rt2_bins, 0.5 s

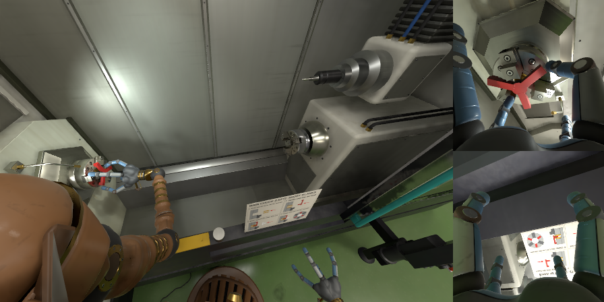R 378 -411 286, 87 35 -34, 9 58 81, 195, tips 0 -110 179, 110 0 179, 0 109 179, -109 0 179. L 426 812 606, -35 93 8, -82 -27 -50, 104, tips 0 61 179, 143 0 161, 0 -63 179, -140 0 162. Base. Head 14 46. Camera 111 21 1334, 67 17 -72, 24 -97 0

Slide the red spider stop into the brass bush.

0 128 128 128 128 128 128 0 128 128 128 128 128 128 128 128 128 128 128 128 140 104 128 124 127 129 120 128 128 128 128 128 127 128 131 127 127 128 128 128 128 128 128 128
